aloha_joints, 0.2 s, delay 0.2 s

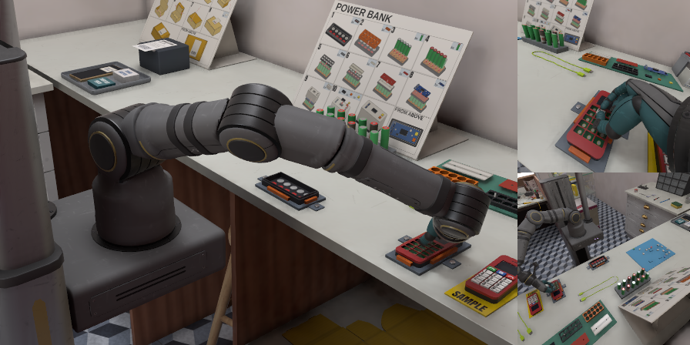R joints 79 65 39 66 16 64 -58, 440 -313 29, -1 56 -83, 100 5 3, 0, tips 14 29 91, 15 47 92, 5 37 58. Torso joints 506. Base. Camera -417 -909 640, 57 70 -44, 77 -63 0
[1.386, 1.128, 0.685, 1.153, 0.286, 1.109, -1.008, 0.00, 0.014, 0.029, 0.091, 0.015, 0.047, 0.092, 0.005, 0.037, 0.058, 0.506, 0.000, 0.000, 0.000]

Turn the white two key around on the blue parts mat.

[1.388, 1.119, 0.687, 1.158, 0.287, 1.112, -1.004, 0.01, 0.014, 0.033, 0.089, 0.016, 0.044, 0.090, 0.005, 0.036, 0.059, 0.506, 0.000, 0.000, 0.000]
